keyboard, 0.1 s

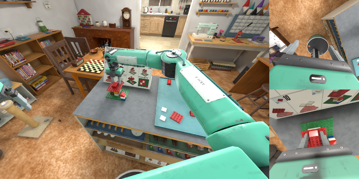R -139 471 585, 0 100 1, 97 0 -24, 43. L -447 296 187, 0 100 -1, 81 0 58, 110. Base. Camera 561, 0 68 73, 100 0 0

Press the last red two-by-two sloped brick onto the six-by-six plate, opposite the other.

R> r8
